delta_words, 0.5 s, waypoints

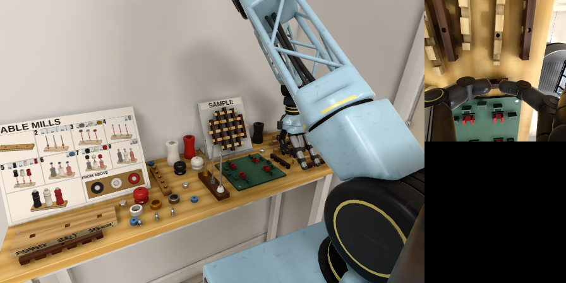R 311 498 884, 4 100 -5, 36 -6 -93, 11, tips 0 -18 157, 30 122 160, 0 16 159, -30 123 158. Base. Camera 547, 0 44 90, 100 1 0

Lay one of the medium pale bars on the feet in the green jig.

R right 106 down 3 away 33 tipaway 1 cw 2 tipright 1 open 1t500500500i500504496m500501500r500502498
